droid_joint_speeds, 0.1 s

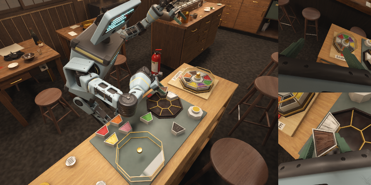R joints 111 29 -94 122 -140 80 83, 515 -46 85, 65 17 -74, 26 -97 0, 58. L joints 100 65 -24 85 -98 84 -6, 591 497 382, 78 -25 -57, -30 -95 1, 110. Torso joints 402. Base. Camera 572 -904 855, -19 71 -68, 97 23 -4

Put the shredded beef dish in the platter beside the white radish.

[-0.14, -0.01, -0.07, -0.05, -0.18, -0.06, 0.03, 0.55, 0.00, 0.00, 0.00, 0.00, 0.00, 0.00, 0.00, 0.00, 0.000, 0.000, 0.000, 0.00]
